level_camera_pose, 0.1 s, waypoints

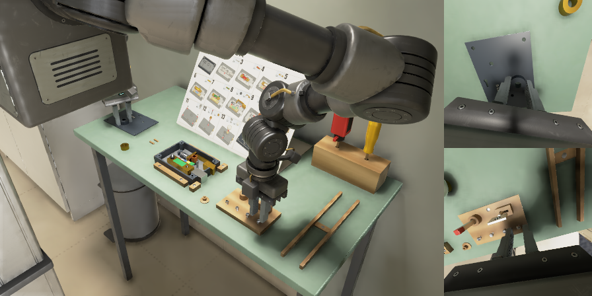R 83 614 615, 0 100 0, 68 0 -74, 20. L -337 639 1086, 0 100 0, -87 0 -50, 29. Base. Camera 659, 0 57 82, 100 0 0
R521654404500600500568500426020 L416660521500600500413500450029 B500500500

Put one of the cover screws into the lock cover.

R521654404500600500568500427020 L422654516500600500432500426000
